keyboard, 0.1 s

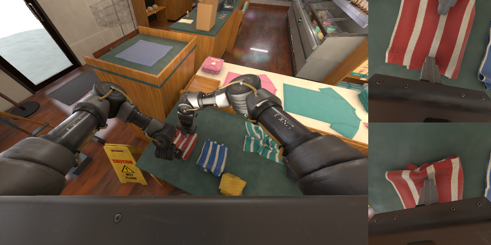R 11 682 384, -1 100 -3, 91 0 -42, 0. L -41 680 281, 17 91 37, 91 0 -42, 0. Base. Head 0 54. Camera 1502, 0 81 58, 100 0 0

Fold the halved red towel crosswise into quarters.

R> r5 L> r4
